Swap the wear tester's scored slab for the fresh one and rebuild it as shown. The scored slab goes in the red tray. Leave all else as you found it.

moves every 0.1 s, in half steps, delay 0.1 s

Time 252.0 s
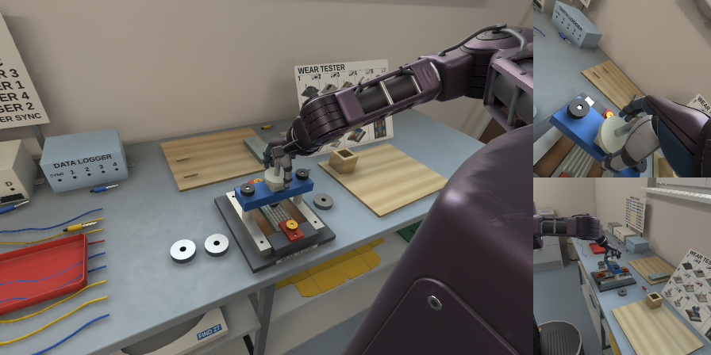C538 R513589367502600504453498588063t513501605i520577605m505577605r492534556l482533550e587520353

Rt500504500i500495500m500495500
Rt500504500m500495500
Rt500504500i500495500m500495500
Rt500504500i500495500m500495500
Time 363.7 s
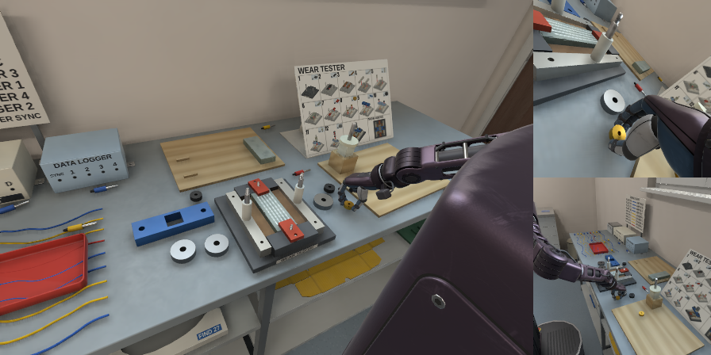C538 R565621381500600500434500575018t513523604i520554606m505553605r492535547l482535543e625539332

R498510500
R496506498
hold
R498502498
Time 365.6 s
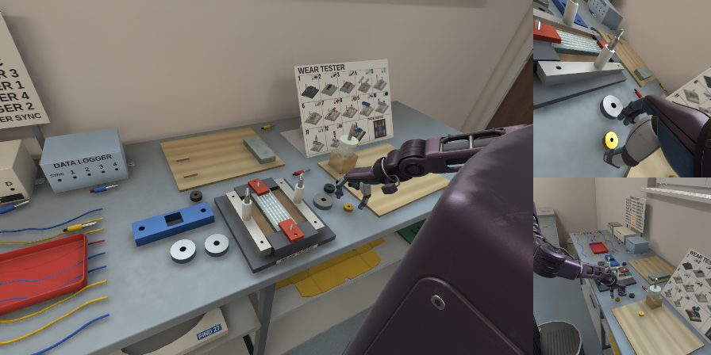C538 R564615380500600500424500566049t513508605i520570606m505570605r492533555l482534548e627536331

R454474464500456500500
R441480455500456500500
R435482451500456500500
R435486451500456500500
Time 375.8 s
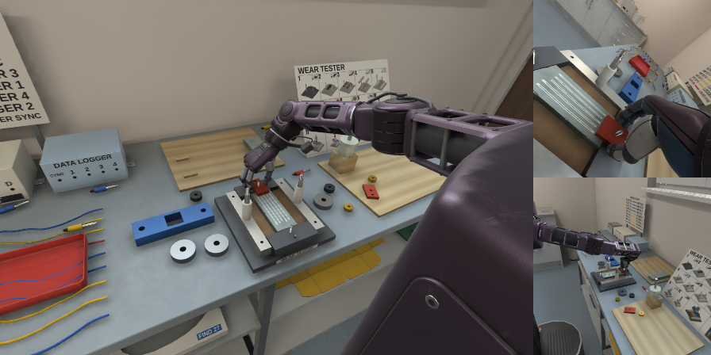C538 R502612386500600500413499451030t513517604i520558605m505559605r492534554l482533549e560547351

R500494498r500500498
R500480498r500500498l500500498
R500468498e515474509
R500460498t502521494r500500498l500500498
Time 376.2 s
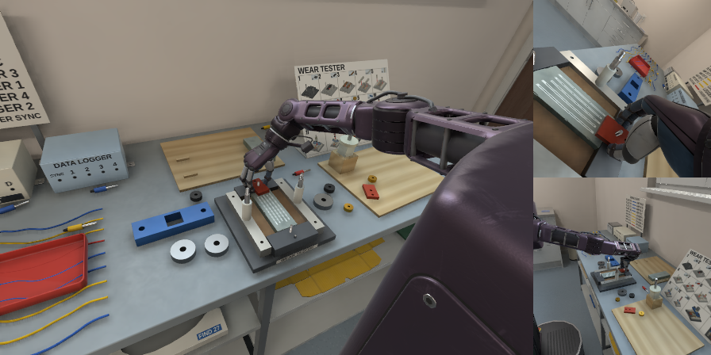C538 R502611386500600499413500451029t512517604i520558605m506559605r492534552l483533547e561547352

R489462487
R470470466m499489496r500500498l500501498
R447486441
R430500424
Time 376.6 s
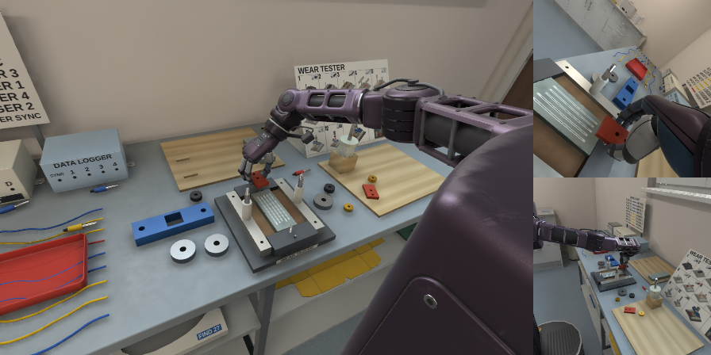C538 R501604384500600500413500451029t513517604i520558605m505559606r492533550l482533545e564542353

R421512416r500501499l500501499
R417518412500502500500e462502494
R419522414e452502493
R419520414e447502489
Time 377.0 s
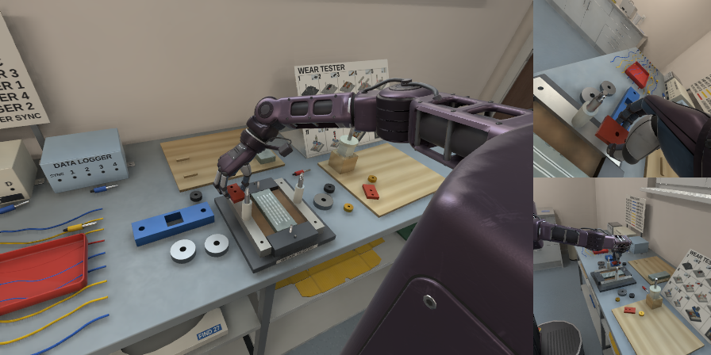C538 R486606369500600500413500451029t513517604i520558605m505559605r492534548l482534543e560542353

R419522414i498489497r500501499e441506485
R419520412
R421522414
R421520414
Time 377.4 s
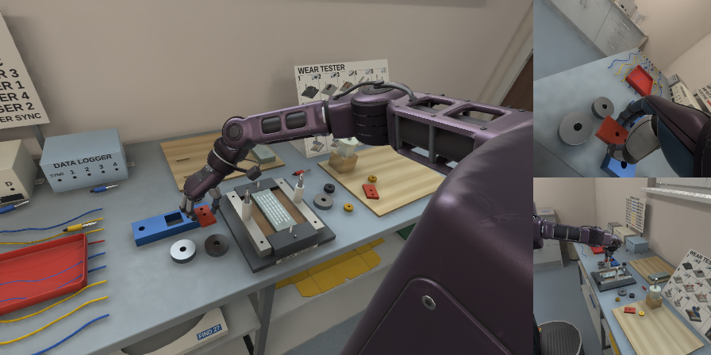C538 R471611353500600500413500452029t513517604i520558605m505559605r492535547l482535543e549542350

R421522414500502502500
R419524414e424514456
R426530420e427524450
R436536433e441538447
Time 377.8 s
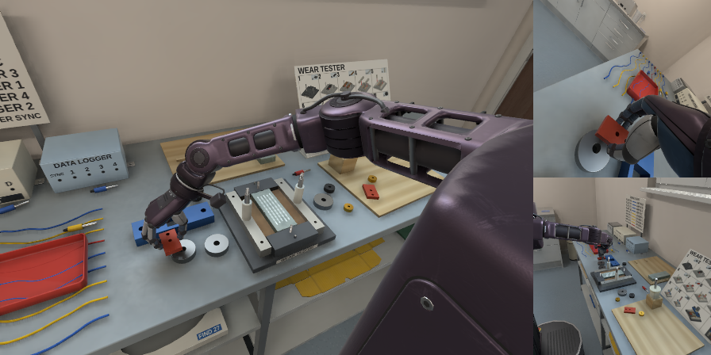C538 R456615337500600499412499452029t513517604i520558605m505559605r492535547l482535543e535545343

R457536452e462546456
R479528475e482536471
R496516492e497522488
R500510498e502518494
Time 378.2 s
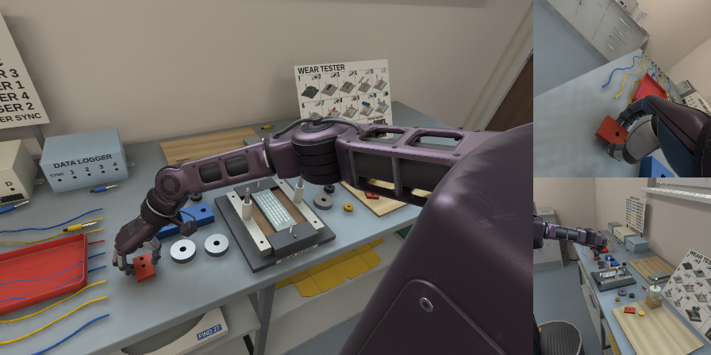C538 R446622327500600499412500452029t513517604i520558605m505559605r492535547l482535543e526552335

R502508500
hold
hold
Rt501516497i499491498m500492498r499501500
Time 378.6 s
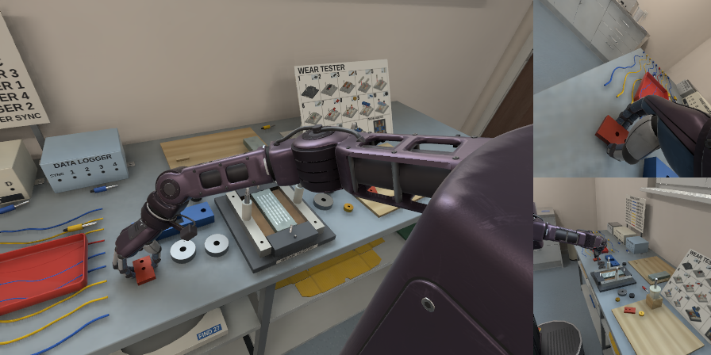C538 R446623327499600499412499452029t513517604i520558605m505558605r492535547l482535543e527555334

R500500498t500505499i500497499m500497499r500501500
Rt500499500i500501500m500501500r500499500
Rt500497500i500503500m500503500r500499500e502506498
R502498498t500496500i500505500m500505500
R502494498t500484500i500518500m500518500r500500503l500500502
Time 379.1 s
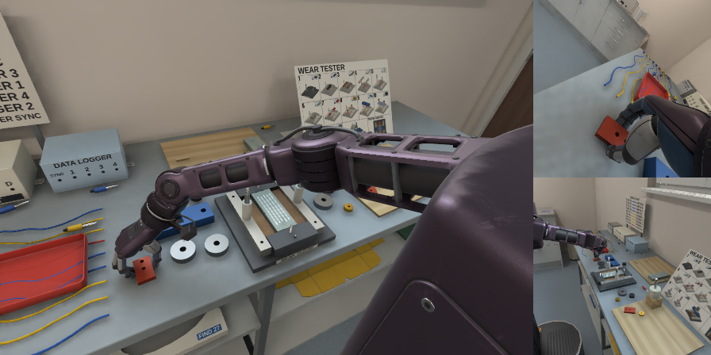C538 R446623327499600500412499452033t513515604i520560605m505560605r492535547l482535543e527555334

R500486498t500481500i500519500m500521500r500499503l500499503e506502504
R500472500t500488500m500514500r500499506l500499505e510498507
R508446504t500497499e523488523
R521418511i500501500l501499503e536476538
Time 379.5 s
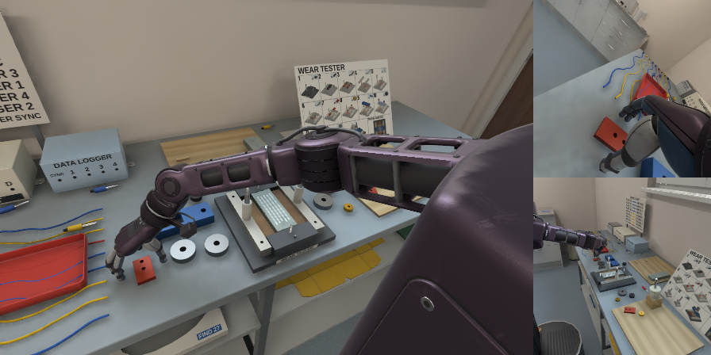C538 R446621327500600499412499452069t512497605i520579606m505580606r492534551l482534546e528556335

R541410524t500501500m500499500r500500502l501499502
R562416537l500500501
R579432548l500500501
R587444551
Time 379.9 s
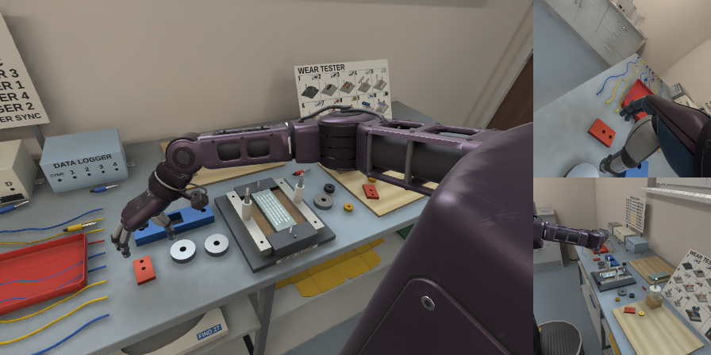C538 R453605332499600500412499452069t512499604i520580606m505580606r492534555l482533549e538550343

R591454555e590472539
R595458555e592470533
R595458557500500498500
R595458555
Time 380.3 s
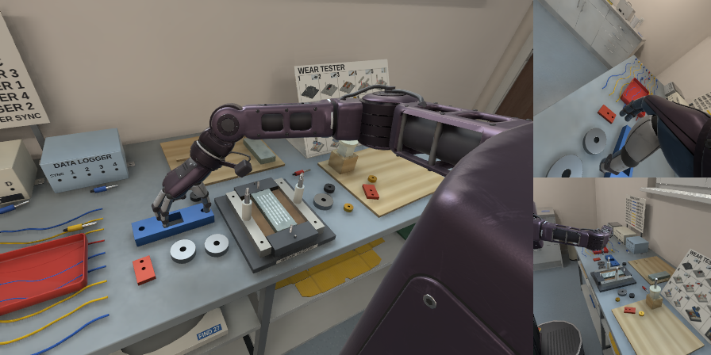C538 R470596342499600500412499452068t512499604i520580606m505579606r492534555l482533550e555544351

R593458555
R593458555
R593458555
R593462557e580476498
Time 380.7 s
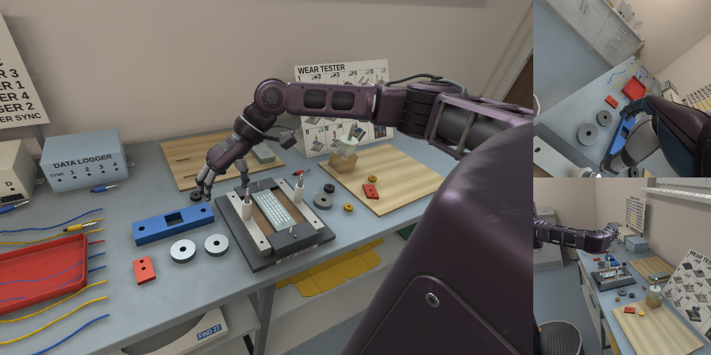C538 R488588353499600500412499453068t512499604i520580606m505579606r492534555l482533550e573540354

R593480557e572484494
R589506553e564496491
R568548538
R543584526
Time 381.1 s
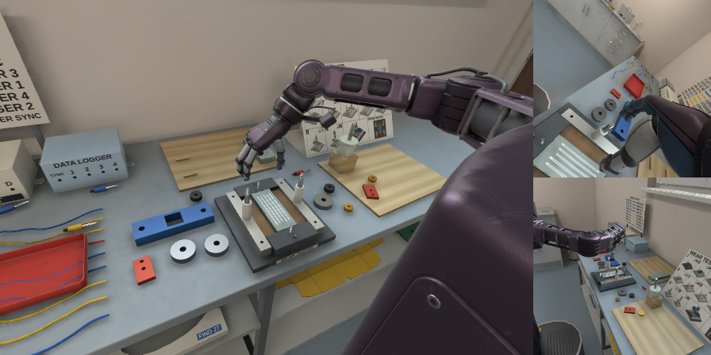C538 R506583364499600500412499452068t512499604i520580606m505579606r492534555l482533550e587537353

R519608511
R504608502
R500592496
R500566496
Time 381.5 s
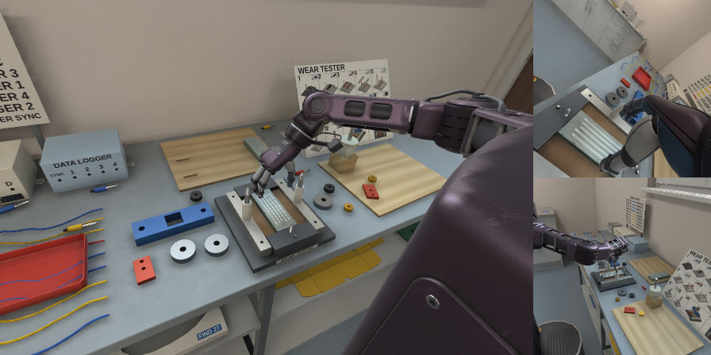C538 R512602368500600499412499452068t512499604i520580606m505579606r492534555l482533550e588546351

R500536498
hold
hold
hold
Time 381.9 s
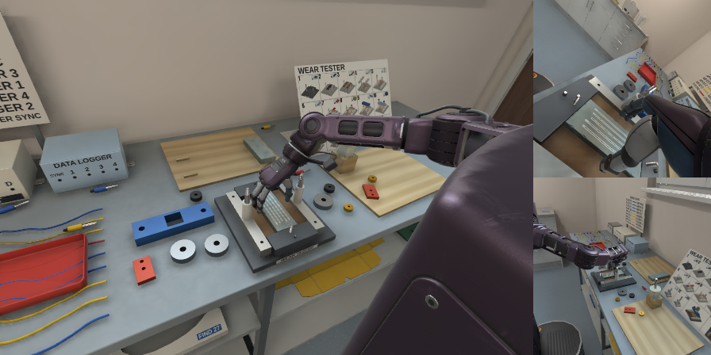C538 R512611368500600500412500452068t512499604i520580606m505579606r492534555l482533550e587551349

hold
R498516498t500505500i500496500m500496500e496502500
R498532498
R498528498t500505500i500496500m500495500
Rt500505500i500496500m500495500
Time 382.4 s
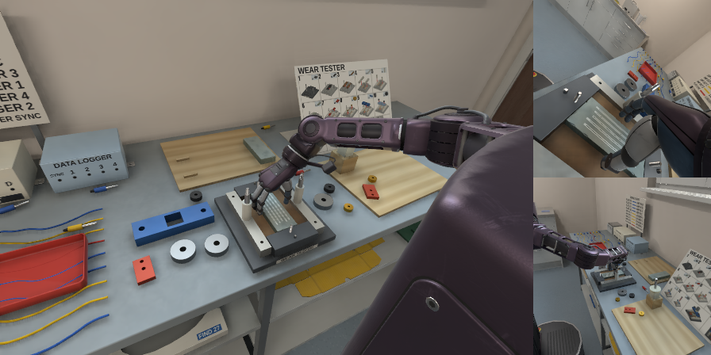C538 R512613368500600500412500452062t513502605i520577606m505576606r492534555l482533550e586551349

R500502498t500505500i500496500m500495500
R500500498t500505500i500496500m500495500
Rt500499500i500496500m500495500
Rt500499500i500496500m500495500
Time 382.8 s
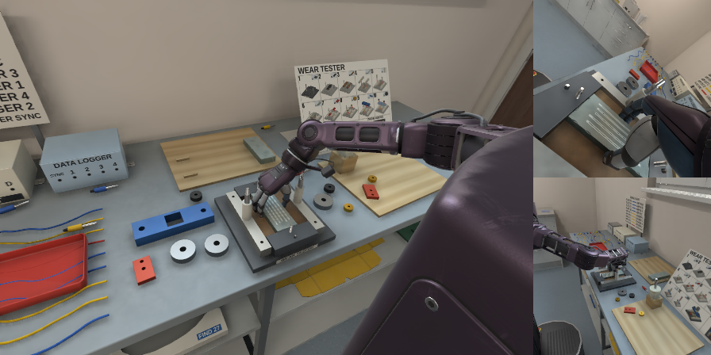C538 R512615368500600500412500452052t513507604i520572606m505571606r492534555l482533550e586552349

Ri500496500m500500499
Rt500509500i500498500m500497499
Rt501525497i499491499m500489498r500500498l500500498
Rt503538490i499483497m500482495
R498496498t503540488i499480496m500480494r500500497l501500498
